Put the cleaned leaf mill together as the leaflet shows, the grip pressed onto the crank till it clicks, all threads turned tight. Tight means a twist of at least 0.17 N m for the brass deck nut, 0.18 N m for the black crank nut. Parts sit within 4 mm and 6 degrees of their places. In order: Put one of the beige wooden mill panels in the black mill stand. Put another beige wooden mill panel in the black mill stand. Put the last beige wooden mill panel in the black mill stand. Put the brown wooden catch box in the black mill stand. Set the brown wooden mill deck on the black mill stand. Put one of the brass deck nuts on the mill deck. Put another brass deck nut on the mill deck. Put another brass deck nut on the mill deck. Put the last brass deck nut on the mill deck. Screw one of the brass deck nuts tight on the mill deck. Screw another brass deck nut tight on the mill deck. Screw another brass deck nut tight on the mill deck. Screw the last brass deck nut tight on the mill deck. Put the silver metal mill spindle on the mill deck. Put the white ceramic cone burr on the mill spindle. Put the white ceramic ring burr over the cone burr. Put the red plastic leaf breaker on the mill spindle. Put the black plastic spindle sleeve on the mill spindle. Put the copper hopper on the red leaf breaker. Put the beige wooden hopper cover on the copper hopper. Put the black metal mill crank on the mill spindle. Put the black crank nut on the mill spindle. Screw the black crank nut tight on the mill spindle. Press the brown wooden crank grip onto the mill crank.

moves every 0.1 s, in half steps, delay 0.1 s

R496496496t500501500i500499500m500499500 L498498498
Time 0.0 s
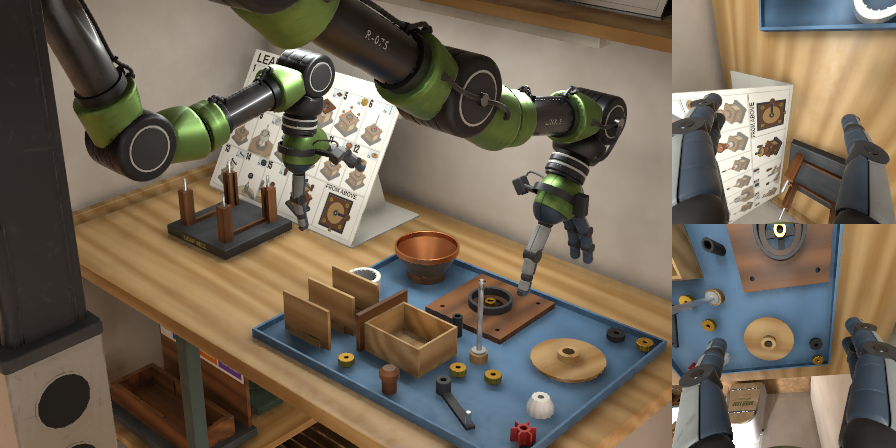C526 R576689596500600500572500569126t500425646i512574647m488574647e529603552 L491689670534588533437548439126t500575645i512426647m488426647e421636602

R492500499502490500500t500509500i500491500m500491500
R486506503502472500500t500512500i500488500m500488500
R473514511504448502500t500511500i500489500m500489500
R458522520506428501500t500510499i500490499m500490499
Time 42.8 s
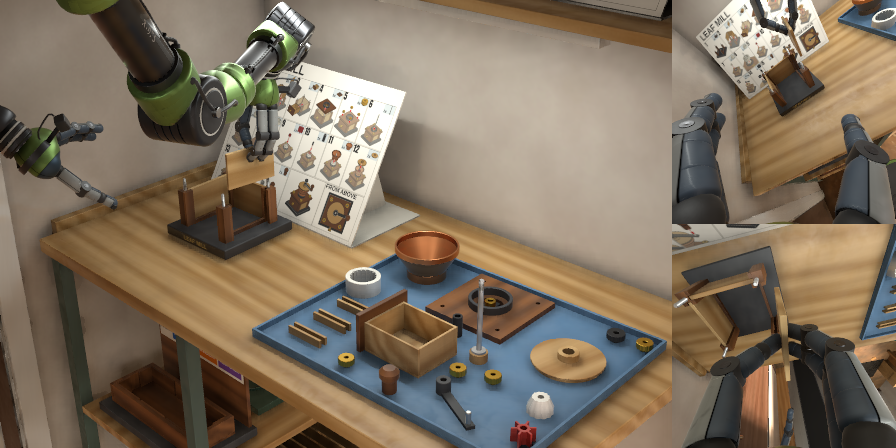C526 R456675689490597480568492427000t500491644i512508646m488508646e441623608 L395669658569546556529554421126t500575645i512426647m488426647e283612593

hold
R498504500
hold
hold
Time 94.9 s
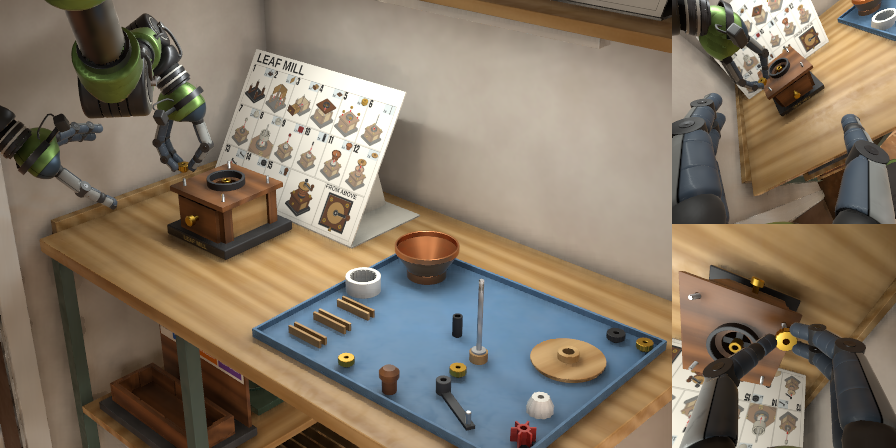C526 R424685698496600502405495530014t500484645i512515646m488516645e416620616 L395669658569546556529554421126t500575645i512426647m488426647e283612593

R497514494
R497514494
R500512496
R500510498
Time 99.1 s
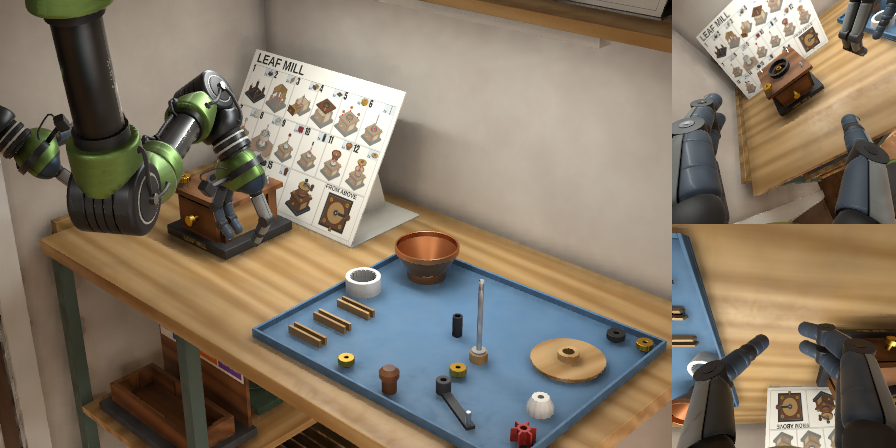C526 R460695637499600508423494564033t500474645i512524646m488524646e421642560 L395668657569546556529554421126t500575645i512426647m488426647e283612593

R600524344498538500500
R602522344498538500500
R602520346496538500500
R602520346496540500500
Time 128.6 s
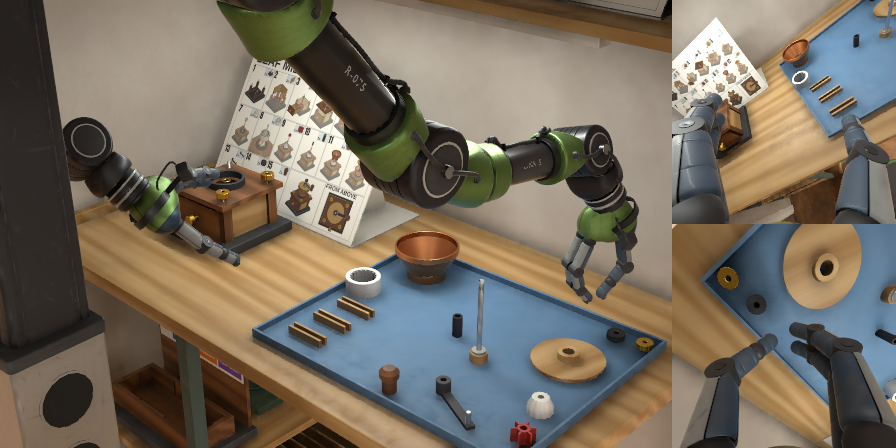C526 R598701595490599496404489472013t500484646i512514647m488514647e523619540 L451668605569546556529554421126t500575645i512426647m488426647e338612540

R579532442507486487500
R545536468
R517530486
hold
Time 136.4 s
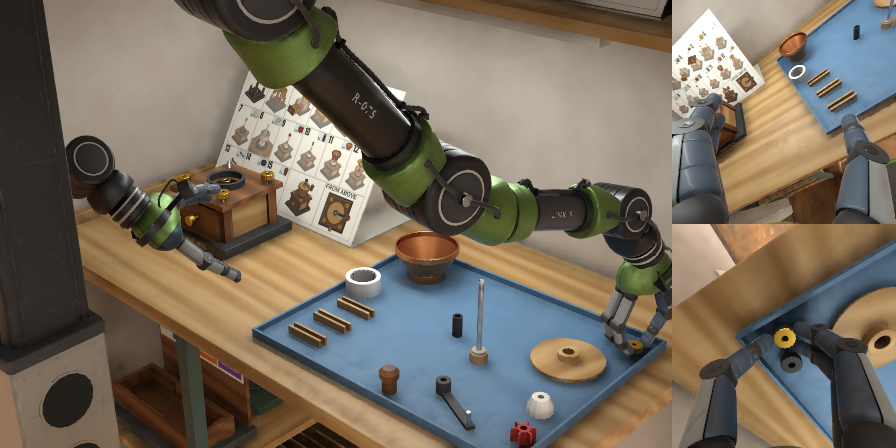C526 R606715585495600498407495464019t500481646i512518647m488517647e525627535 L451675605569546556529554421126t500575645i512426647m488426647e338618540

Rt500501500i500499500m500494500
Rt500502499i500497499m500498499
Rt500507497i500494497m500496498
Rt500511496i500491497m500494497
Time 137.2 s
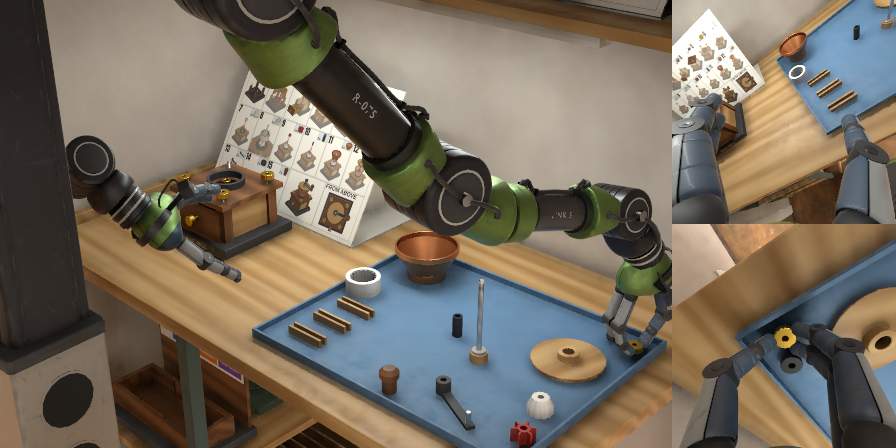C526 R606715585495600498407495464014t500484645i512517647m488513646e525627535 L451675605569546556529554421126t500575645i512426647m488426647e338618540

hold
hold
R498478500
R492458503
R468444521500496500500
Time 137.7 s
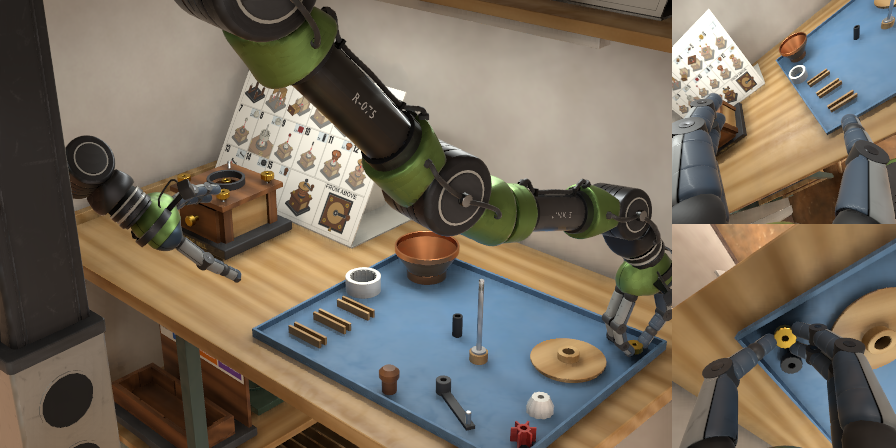C526 R606714585495600498407494464014t500483645i512517647m488513646e524628535 L451675605569546556528554421126t500575645i512426647m488426647e338618540

R438438542500490500500
R404440565500482500500
R379442584500478500500
R366446593500476500500
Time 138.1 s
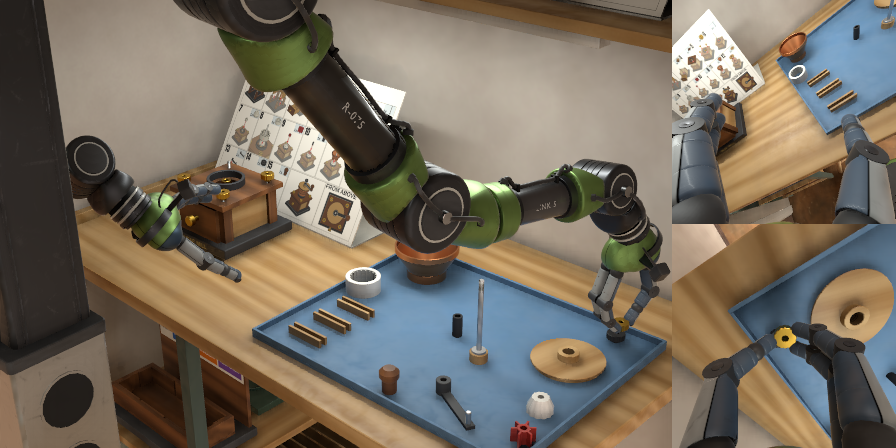C526 R597705592495600498409495459014t500483645i512517647m488513646e514634534 L451675605569546556529554421126t500575645i512426647m488426647e338618540

R361450598500474500500
R359452600500474500500
R359452600498472502500
R361452598498472502500
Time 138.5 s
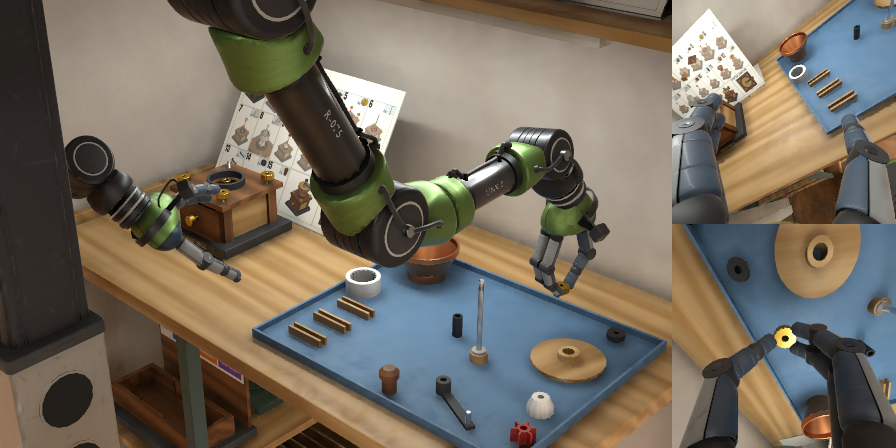C526 R576697607497600497415495447014t500483645i512517647m488513646e503638536 L450675605569546556529554421126t500575645i512426647m488426647e338618540

R368454595498474502500
R385462581500478502500
R410470563500482502500t500509497i500490496m500496498
R441480540t500508498i500490497m500497499
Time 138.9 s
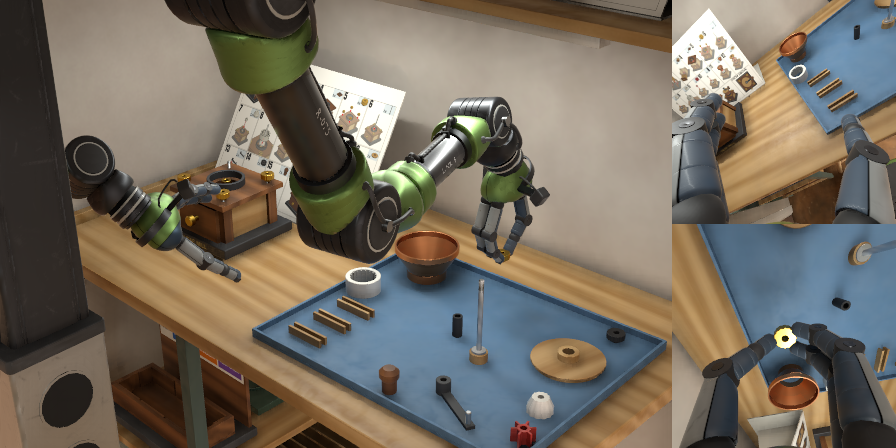C526 R556691621497600495423494436014t500483645i512517647m488513646e498638540 L450675605569546556529554421126t500575645i512426647m488426647e338618540

Rt500507498i500491497
hold
R496496500502498500500
hold
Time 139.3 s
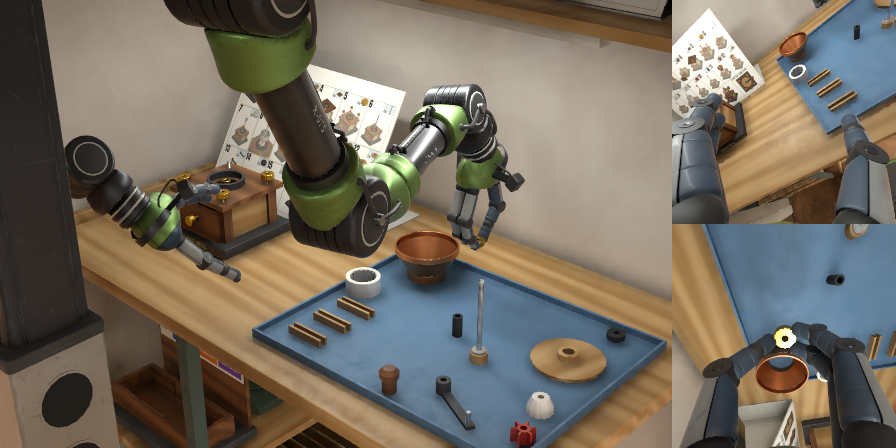C526 R551689625496600495426494433015t500483645i512517647m488513646e497638541 L450675605569546556529554421126t500575645i512426647m488426647e338618540

hold
R498498498500500500500
Rt500509497i500490497m500496499 B500505500
B500515500
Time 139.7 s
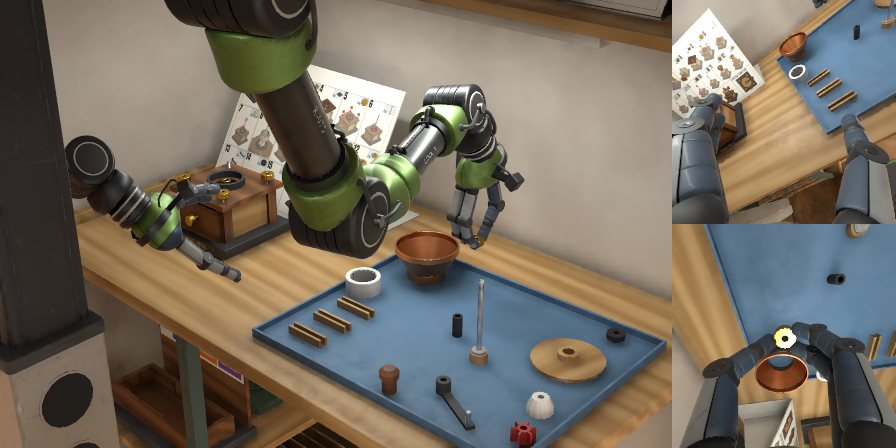C526 R551689625496600496426494433015t500483645i512517647m488513646e496638541 L450675605569546556529554421126t500575645i512426647m488426647e338618540

Rm500495499 B500527500
Ri500489496 B500537500
Rm500495498 B500545500
B500552500
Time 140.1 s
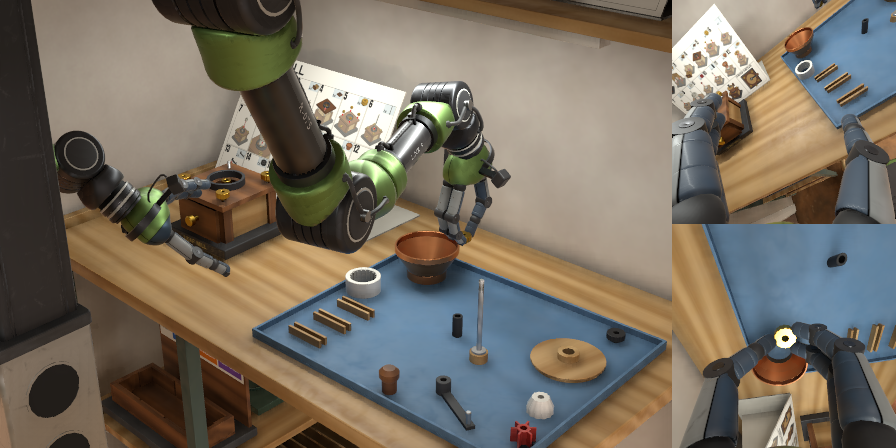C526 R542689633496600496426494433015t500483645i512517647m488513647e486638552 L442675613569546556529554421126t500575645i512426647m488426647e328618550

R498498500 L496500500 B500558500
B500562501
B501563501
B501562500
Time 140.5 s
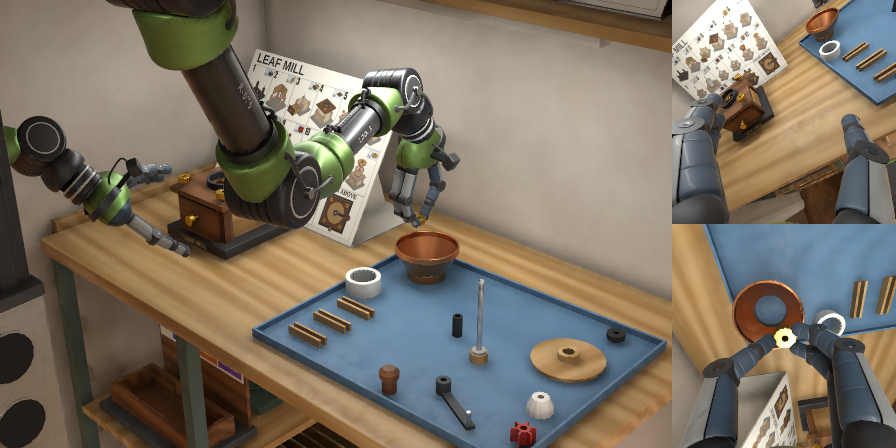C526 R524689651496600496426494433015t500483645i512517647m488513646e468638570 L424675631569546556529554421126t500575645i512426647m488426647e309618569

B500559500
B500555500
B500549500
B500541500
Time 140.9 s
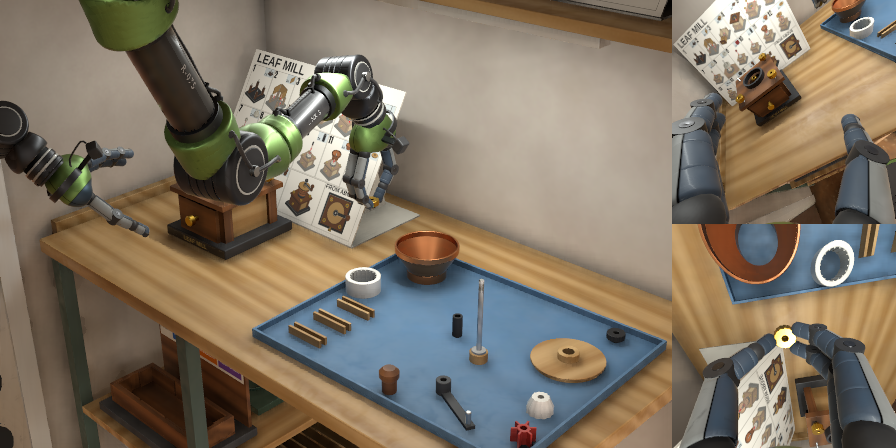C526 R506689669496600495426494433015t500483645i512517647m488513646e451638586 L406675649569546556529554421126t500575645i512426647m488426647e292618585

B500531500
B500520500
B500509500
hold
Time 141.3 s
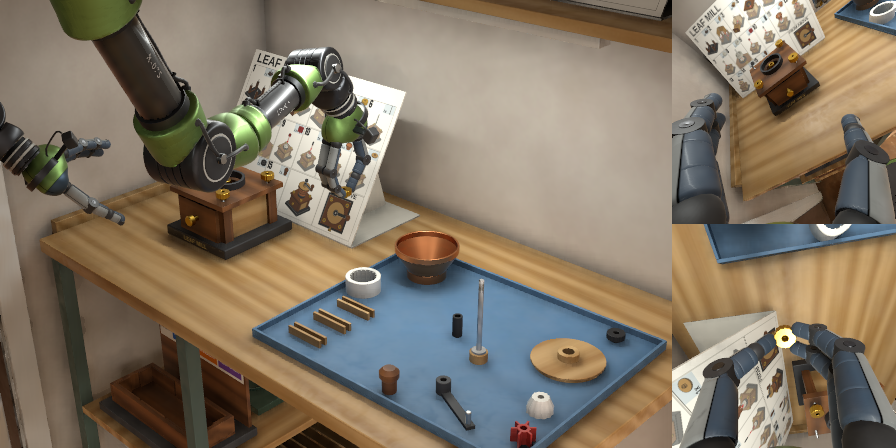C526 R497689678496600495426494433015t500483645i512517647m488513646e444638593 L397675657569546556529554421126t500575645i512426647m488426647e285618593

hold
hold
hold
hold
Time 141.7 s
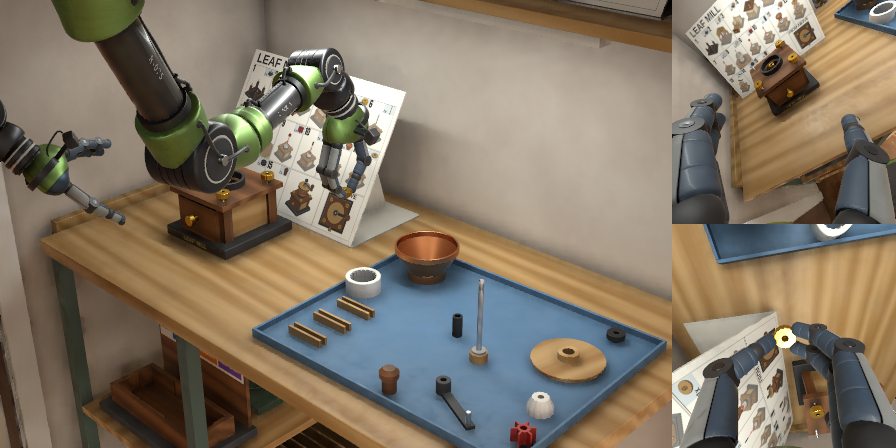C526 R498689676496600496426494433015t500483645i512517647m488513646e444638593 L398675656569546556529554421126t500575645i512426647m488426647e285618592

hold
hold
hold
hold
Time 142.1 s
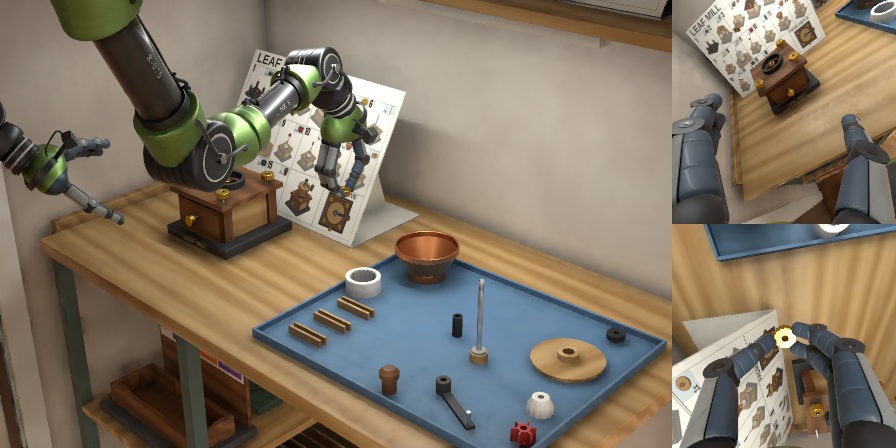C526 R498689677496600495426494433015t500483645i512517647m488513646e444638593 L398675657569546556529554421126t500575645i512426647m488426647e285618592

R481496512500498500500
R457492530500494500500
R423482556500490500500
R398472572500484500500
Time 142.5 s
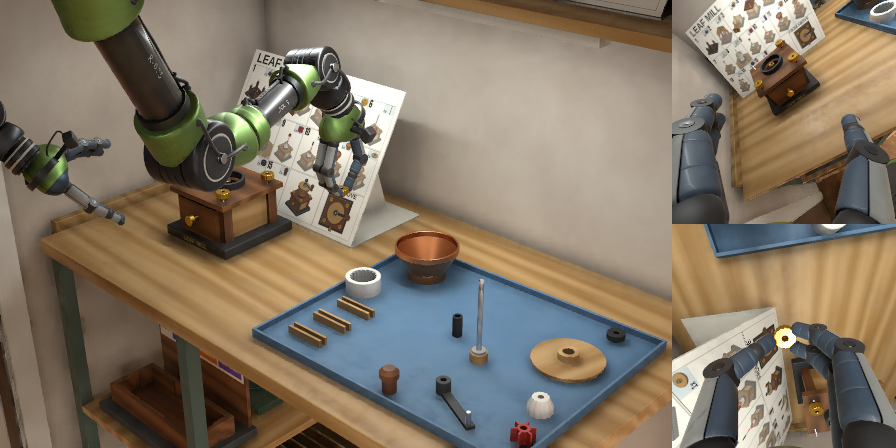C526 R495688680496600495427494432015t500483645i512517647m488513646e443637595 L398675656569546556529554421126t500575645i512426647m488426647e285618592

R379466584500480500500
R370462589500478500500
R366462593500476500500
R364464593500474500500
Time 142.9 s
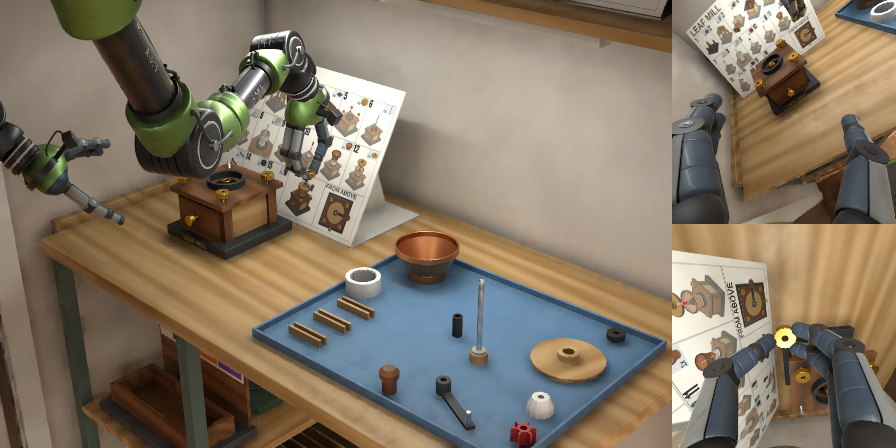C526 R477684693497600495435494424015t500483645i512517647m488513646e438634602 L398675657569546556529554421126t500575645i512426647m488426647e285618592

R362468595500474500500
R364476595500474500500
R372488590500474500500t500510496i500488495
R387502581502476502500t500511496
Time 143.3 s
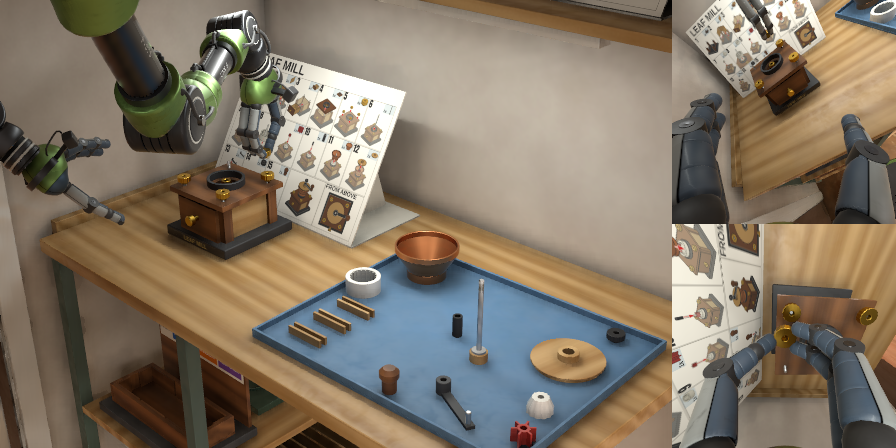C526 R456679708498600494446494416015t500483645i512517647m488513646e431627613 L398675657569546556529554421126t500575645i512426647m488426647e285618592

R419520558502482502500
R451534535502488502500m500495498
R477532514
hold
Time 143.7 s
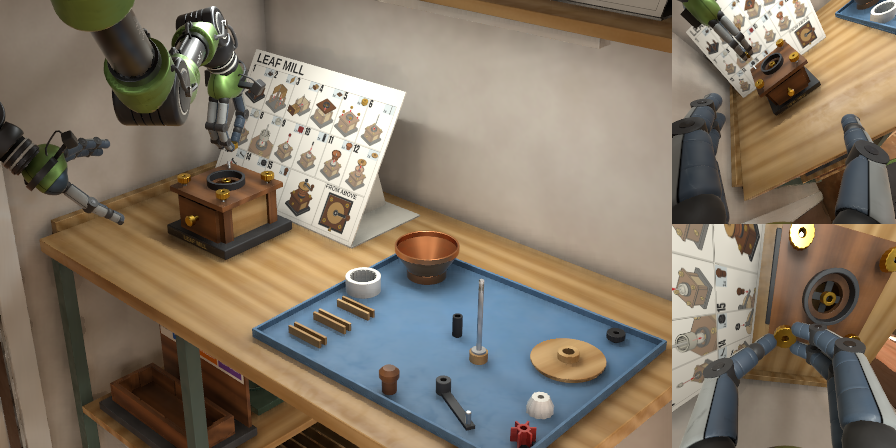C526 R443683717498600494454494411014t500483645i512516647m488513646e428622619 L398675657569546556529554421126t500575645i512426647m488426647e285618592

hold
hold
hold
R498506498500500498500
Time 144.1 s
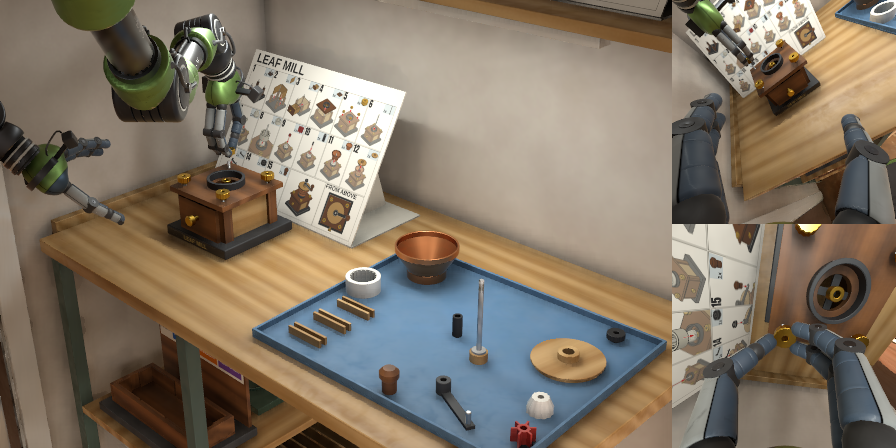C526 R443685718498600494455494411014t500483645i512516647m488513646e428622619 L398675657569546556529554421126t500575645i512426647m488426647e285618592

R496512500
R496514500
R498514498
R500512498
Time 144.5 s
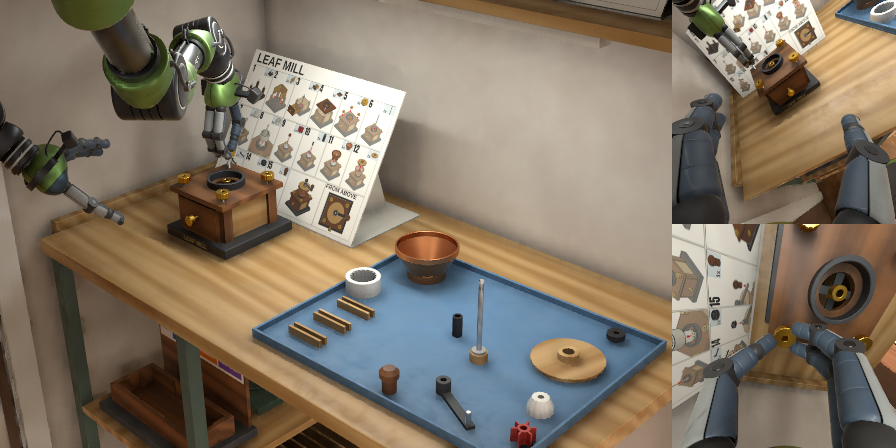C526 R442686718499600494455494411014t500483645i512516647m488513646e427621620 L398675657569546556529554421126t500575645i512426647m488426647e285618592

R500512496
R500508496
hold
hold
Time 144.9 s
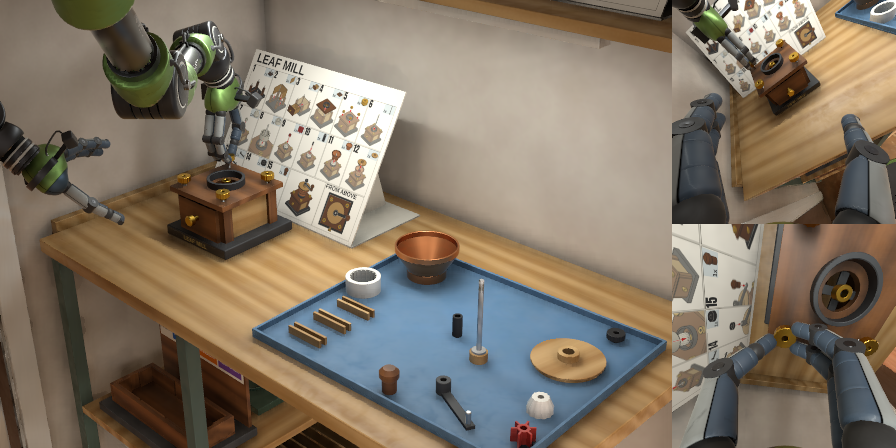C526 R442688718499600494455494411014t500483645i512516647m488513646e427621620 L398675657569546556529554421126t500575645i512426647m488426647e285618592

hold
hold
R500504498
R500510498
R500510498
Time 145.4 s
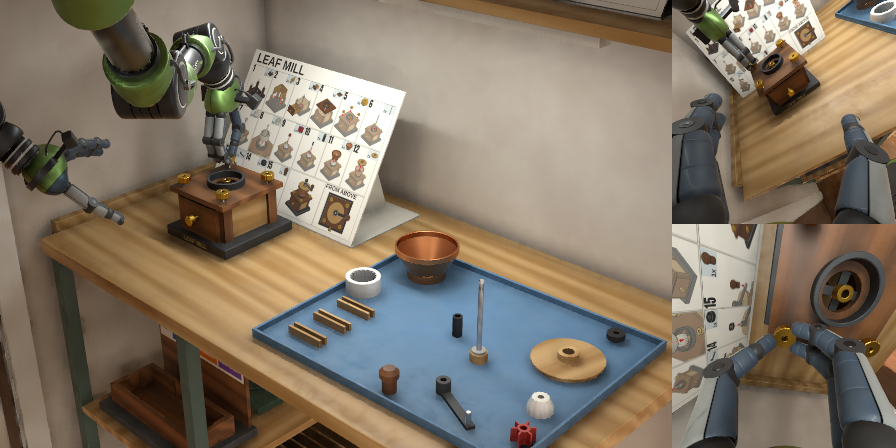C526 R442689718499600494455494411014t500483645i512516647m488513646e427621620 L398675657569546556529554421126t500575645i512426647m488426647e285618592

hold
hold
hold
Rt500508497i500490497m500497499 L505498510494490499500t500496500i500504500m500504500
Rt500503499i500497499m500499500 L512498523488478499500t500488500i500512500m500512500
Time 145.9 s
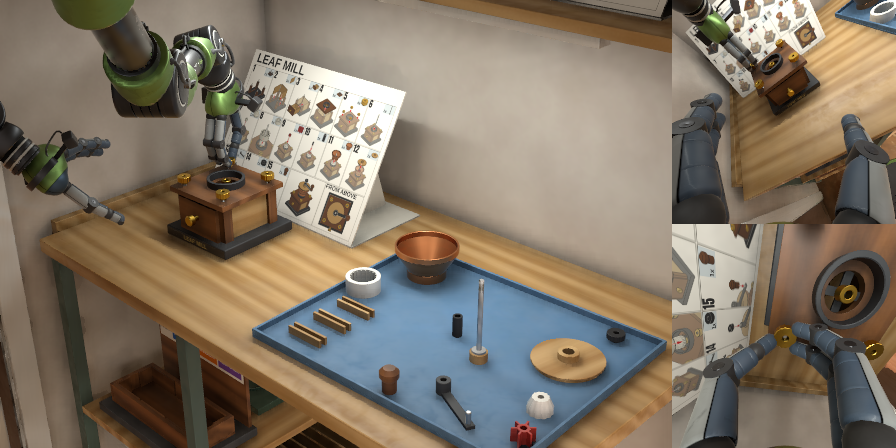C526 R442690718499600494455494411014t500484645i512517647m488513646e428621621 L398675657569546556529554421126t500575645i512426647m488426647e286619592

Rt500499500i500501500m500501500 L522498544476458498500t500488500i500512500m500512500
R500496498t500498500i500502500m500502500 L530500559464442497500t500489500i500511500m500511500
R498480500t500497500i500503500m500504500 L533502571453430494500t500489500i500511500m500511500
R502462500500502500500t500496500i500504500m500505500 L533504573445424493500t500489500i500511500m500511500
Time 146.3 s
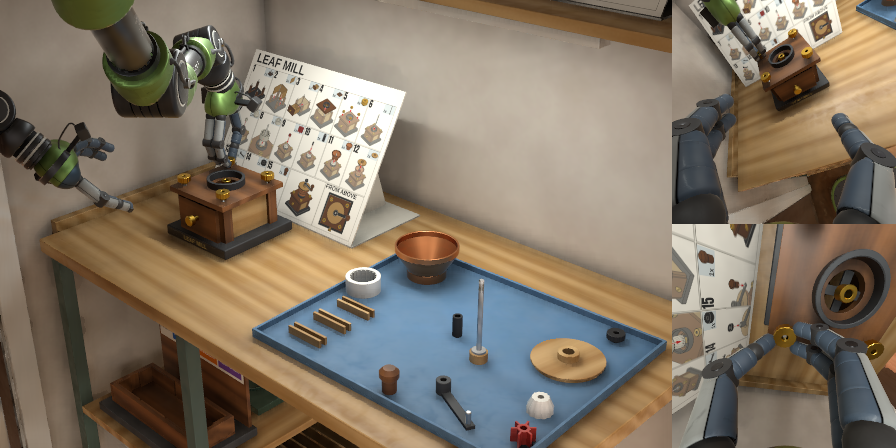C526 R442690718499600494455494411018t500482645i512519647m488514646e427621621 L401676664556553563547543423103t500561646i512440647m488440647e289626599

R521460490500512502500t500495500i500505499m500508500 L533506571443420493500t500489500i500511500m500511500
R548470473498526504500i500503499 L533506569441420494500t500489500i500511500m500511500
R577480441497548508500i500501500 L534506565439420496500t500489500i500511500m500511500
R594482415495570511500 L534504563439418496500t500489500i500511500m500511500
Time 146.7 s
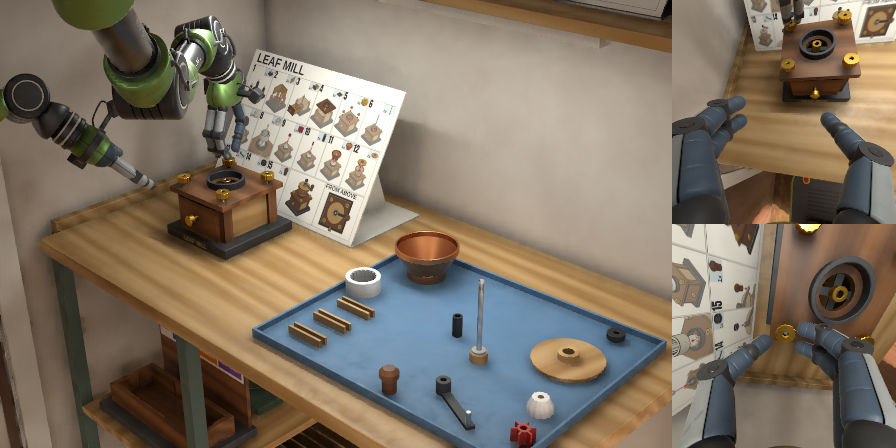C526 R446685717497600494448493415029t500477645i512523646m488521646e430623619 L405677676531571562577519439076t500547646i512454647m488454647e304637605

R597482400495582511500 L536498561439418496500t500489500i500512500m500512500
R585482406495586509500 L538492559439418496500t500488500i500512500m500512500
R561494428494574505500 L538486557442418497500t500488500i500512500m500512500
R538508452494556503500 L541480556442418499500t500494500i500504500m500504500
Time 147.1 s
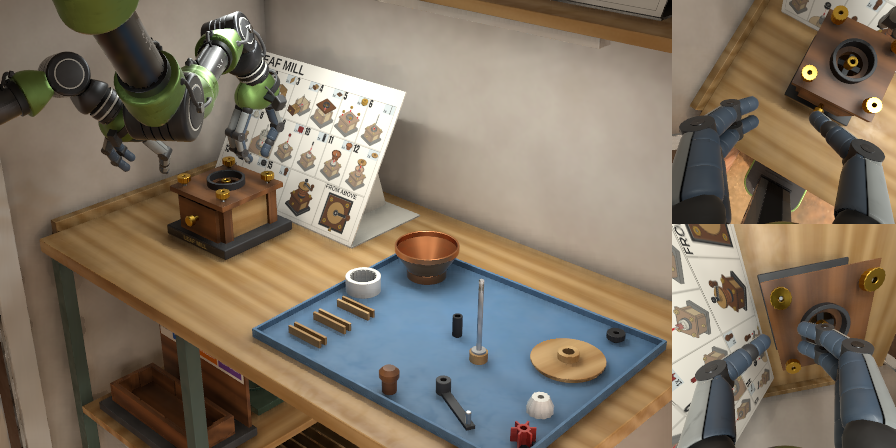C526 R460682703489599495419488443029t500476645i512523647m488522646e434629611 L410678685510589544597502474049t500533646i512468647m488468647e323646616

R518514474496534500500 L547476556442418503500t500491497i500508498m500508498
L553478555442420507500t500496500i500504500m500504500
L559496549447426511500t500492498i500506499m500506499
R502500496 L558520541453436512500t500482494i500514496m500514496
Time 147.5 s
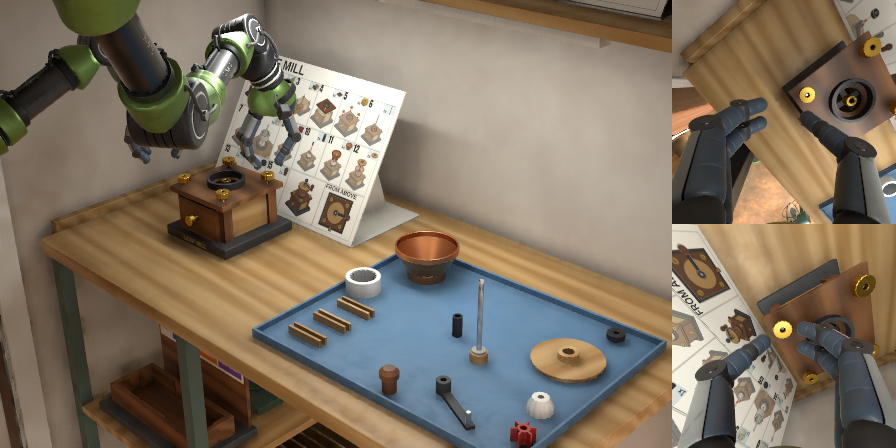C526 R463684699487599495409486460029t500476645i512523647m488522646e435629610 L417676694494599515599503517033t500525645i512475646m488475646e344649632

L545542526467454511500t500497499i500503499m500503499
L527554513t500505502i500498501m500498501
L512544503
hold
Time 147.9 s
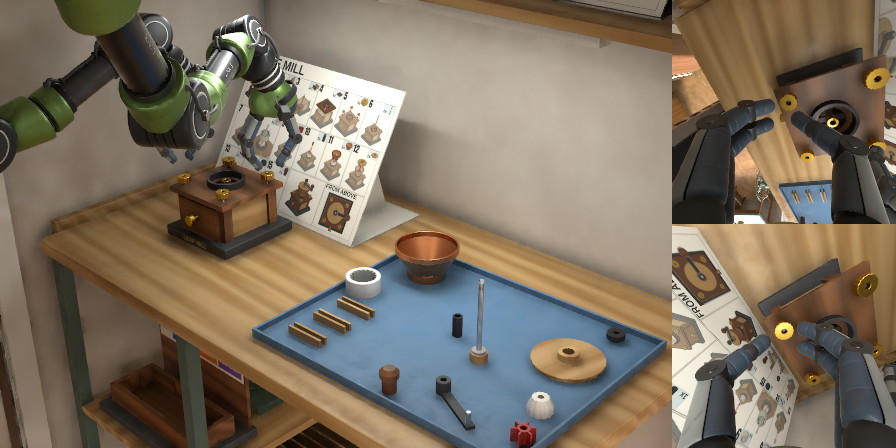C526 R464684699487599495409486460029t500476645i512523647m488522646e435629610 L424682698487599495591514539024t500521644i512479646m488479646e352648639

hold
hold
hold
hold
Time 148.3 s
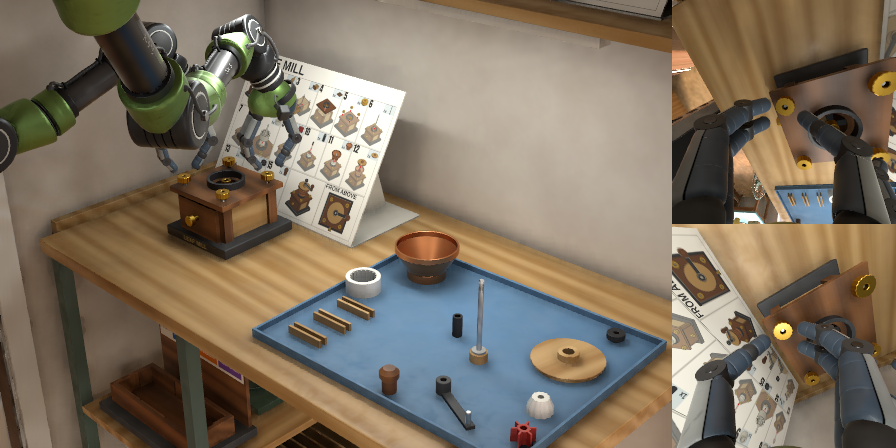C526 R463684699487599495409486460029t500476645i512523647m488522646e435629610 L424684698488599495591514539029t500524645i512477646m488477646e352648639

hold
hold
R498504496 L498506498
R498512496498500500500 L498512498
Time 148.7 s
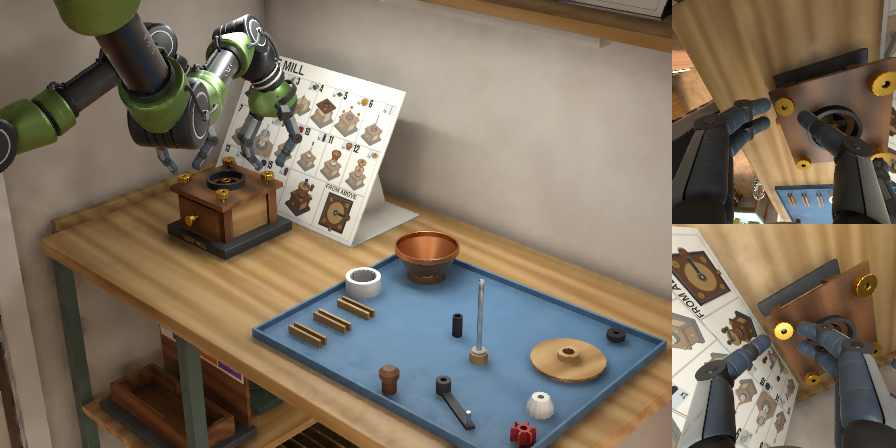C526 R463684699487599495409486460029t500476645i512523647m488522646e435629610 L424684698488599495591514539029t500524645i512477646m488477646e352648639

R498514496 L498516500500500502500
R500514498 L500516500
R500512498 L500514500
R500514496 L500514498
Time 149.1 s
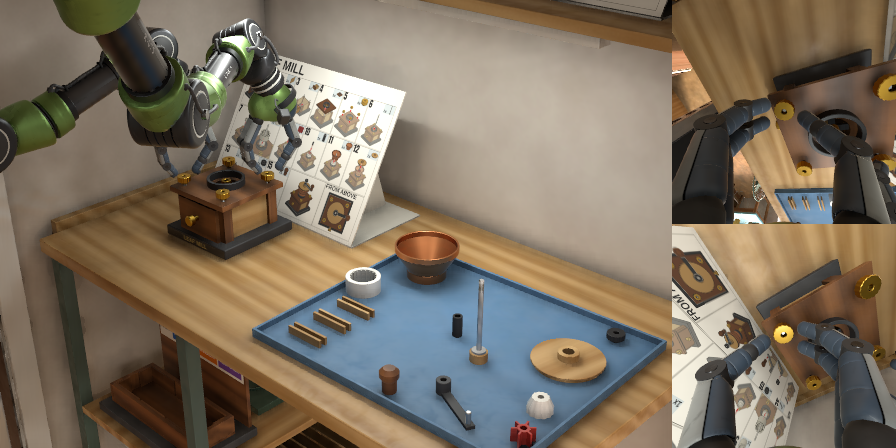C526 R463687699487599494409486461029t500476645i512523647m488522646e435629611 L424687698487599495591514539029t500524645i512477646m488477646e352648639

R500516496 L500516496
R500518496t500504500i500495500m500497501 L500516496t500496500i500503500m500503500
R500512498500498500500t500505500m500496501 L500512496500496500500i500504500m500504500
R500506498500502500500i500494500m500496500 L500506498500502500500t500496500i500504500m500504500
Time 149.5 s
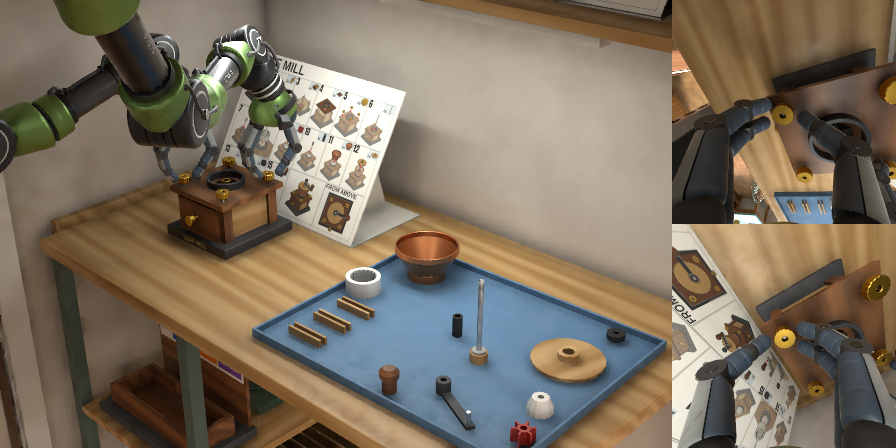C526 R463689699487599494409486460024t500479645i512520647m488521647e435629611 L424690698487599495591514540025t500521645i512479646m488479646e351648638

R500502496500544500500t500504500i500495500m500495500 L500502496500544500500t500496500i500504500m500504500
R499500494502594500500t500503499i500497499m500497499 L499500494500594500500t500499500i500501500m500501500
R499498494502634500500t500508497i500494498m500493498 L499498494500634500500t500497499i500502499m500502499
R499498494500654498500t500511496i500492497m500492497 L499498494498654498500t500492497i500505498m500505498
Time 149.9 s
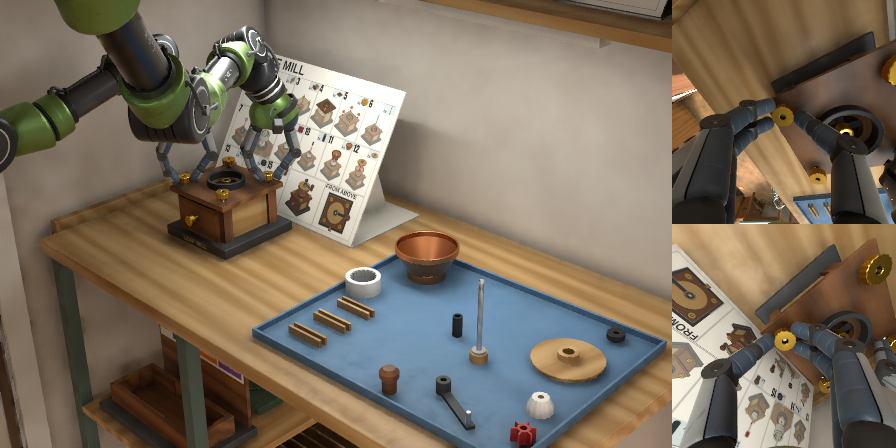C526 R463690698485599499401485495017t500482645i512516646m488516646e435627613 L424690698485599500599515505020t500519645i512482646m488482646e352648640

R497496494498660498500t500512495i500492497m500492497 L499498494498660498500t500487495i500509497m500509497
R497496494498652498500t500509497i500494498m500494498 L499498494498652498500
R497496494498614498500t500503499i500498499m500499499 L498498496498614498500t500494497i500503499m500503499
R500496496498562498500t500499500i500501500m500501500 L498498498498562498500t500502500i500497501m500497501
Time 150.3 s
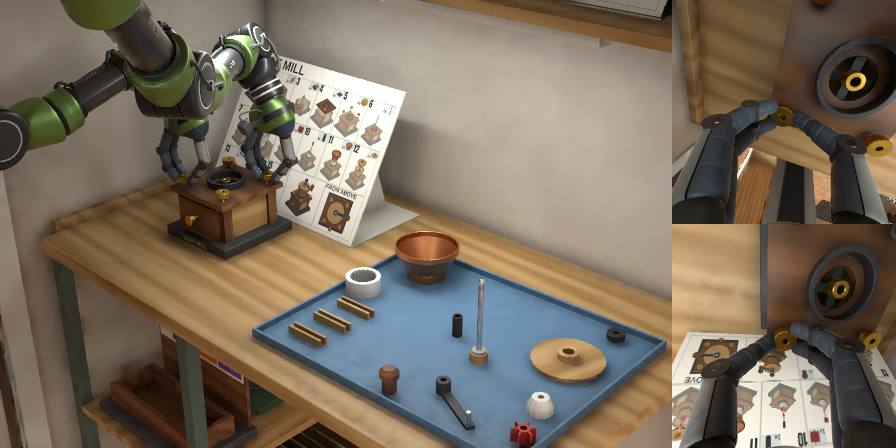C526 R463690698489599510428485568016t500483645i512515646m488515646e437619621 L424690697489599510572515433015t500517644i512485645m488485645e356647644

R500496498498484498500t500497500i500503500m500503500 L500498500498484498500t500507501i500493501m500493501
R502496500500416500500t500496500i500504500m500504500 L500498502500416500500t500507501i500492501m500492501
R500496500500368502500t500496500i500504500m500505500 L500498500500368500500t500506501i500494501m500494501
R502498500500346500500t500499501i500497501m500498501 L502498500500348500500t500497501i500504501m500504501
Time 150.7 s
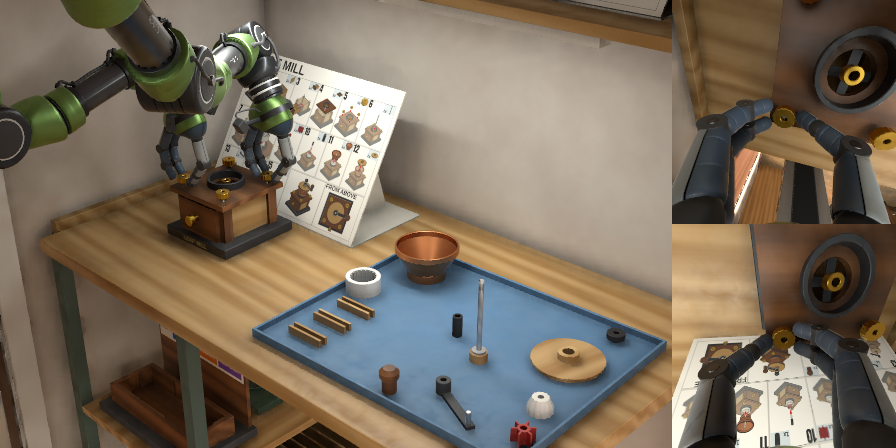C526 R463690699487599507414485548024t500478645i512519646m488519646e436621619 L424690698487599507587515452029t500524645i512478646m488478646e355647643

R502498500500340498500t500503500i500497500m500498500 L502496500502342498500t500496500i500504500m500504500
R502498500502348498500t500508498i500494498m500494499 L502498500502350498500t500495500i500505500m500505500
R502498500502386498500t500513495i500491496m500491497 L504498502502386498500t500499500i500501500m500501500
R502498498502438498500t500512496i500491497 L504498500502438498500t500496499i500503499m500503499
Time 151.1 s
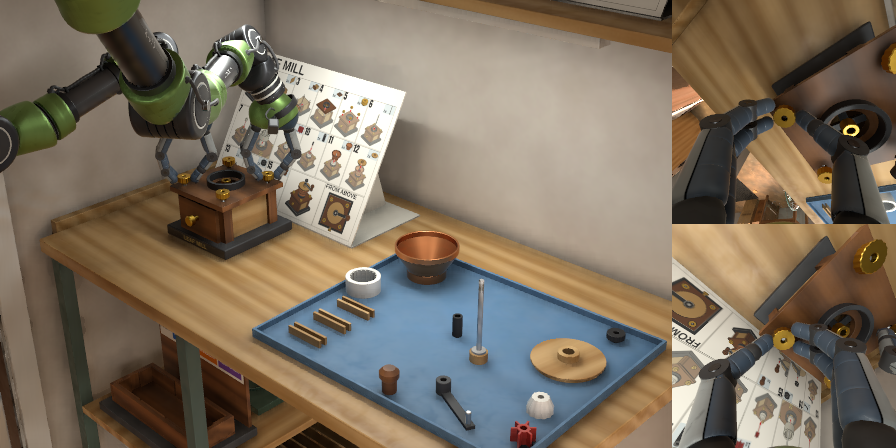C526 R463690699486599495405485471016t500482644i512515645m488515645e435628612 L424690698485599495595515528021t500520646i512482647m488482647e352648639

R502498496502516498500m500493498 L502498498502516498500t500492497i500506498m500506498
R499498494502584500500 L499498494502584498500t500487495i500510496m500511496
R499498494500632500500t500507498i500494498m500494498 L499498494500632500500
R499498494500654498500 L499498492500654500500m500508497
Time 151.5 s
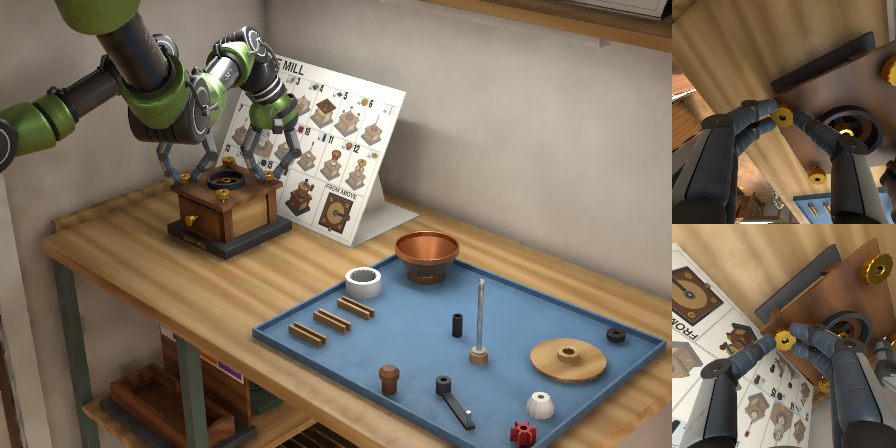C526 R463690699485599499401485495015t500483644i512514645m488515645e435627613 L424690698485599499599515505015t500517644i512485645m488485646e352648640

R499498492498660498500t500509497i500493498m500494498 L499498494498660498500t500489496i500507498m500506498
R497496492498654496500t500508497i500495498m500495498 L497498494498654498500t500492498i500505499m500505499
R497496494498616496500t500503499i500498499m500498499 L498496496498616498500t500497499i500502499m500502499
R500496496498564498500t500499500i500501500m500501500 L500496496498564498500t500501500i500499500m500499500
